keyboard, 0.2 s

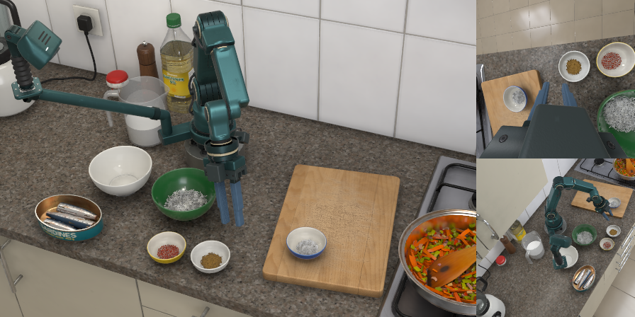R -69 1122 1167, 8 94 -34, -82 26 51, 26. Camera 2128, -3 64 77, 100 5 0

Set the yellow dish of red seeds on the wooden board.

> a47 w10 e5
